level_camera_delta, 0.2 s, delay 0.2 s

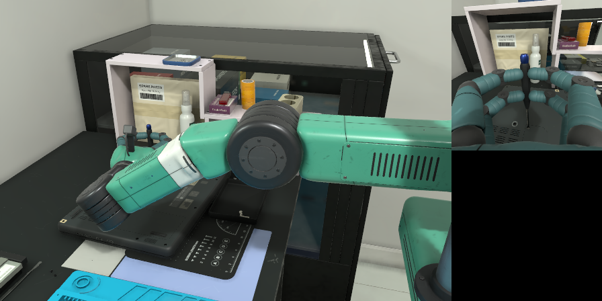R -167 370 809, 14 0 99, 99 0 -14, 5, tips 18 -12 130, 18 9 130, -18 10 129, -18 -11 130. Camera 1280, 0 44 90, 100 0 0

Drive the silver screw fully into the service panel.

R498492501500463500495t500510494i501481485m501481485r501520487
